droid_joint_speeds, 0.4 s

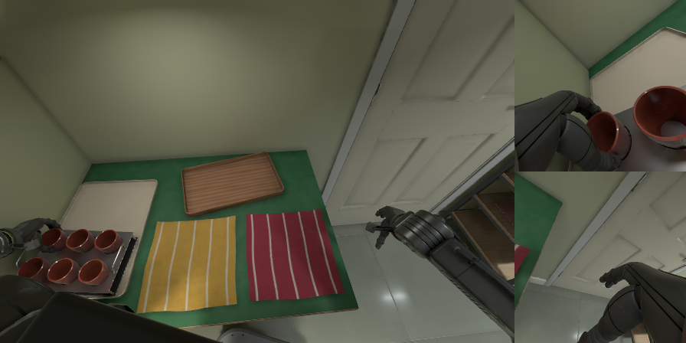R joints 22 51 -44 116 20 -72 60, 480 -239 107, 0 0 -100, 99 -14 0, 81, tips 13 -11 103, 20 89 104, 5 90 105, -9 33 56, -18 33 50. L joints -35 32 53 89 56 -53 -14, 239 648 73, 4 -1 -100, -85 -53 -3, 48, tips 12 -8 105, 20 -68 105, 5 -69 105, -8 -36 47, -18 -35 43. Torso joints 818. Base. Head 14 50. Camera 126 20 684, 62 16 -76, 25 -97 0

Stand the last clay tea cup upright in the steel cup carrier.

[0.00, 0.00, 0.00, 0.00, 0.00, 0.00, 0.00, 0.00, 0.000, 0.000, 0.000, 0.000, 0.000, 0.000, 0.000, 0.000, 0.000, 0.000, 0.000, 0.000, 0.000, 0.000, 0.000, 0.00, 0.00, 0.00, 0.00, 0.00, 0.00, 0.00, 0.33, -0.002, 0.035, 0.001, 0.001, -0.024, 0.003, 0.000, -0.020, 0.003, 0.000, 0.000, 0.000, 0.000, 0.000, 0.000, 0.000, 0.000, 0.000, 0.000, 0.00, 0.00]
